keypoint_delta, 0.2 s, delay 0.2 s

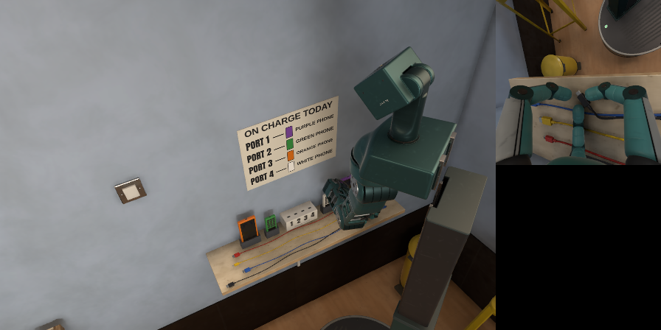R 382 1280 1047, 41 91 -10, -88 42 23, 24, tips 0 -20 136, 17 10 137, -18 10 137. Base. Camera 1285, -8 65 76, 99 12 0

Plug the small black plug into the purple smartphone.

R499501509494498473492502491t500500500i501500500m500500500 B500500500
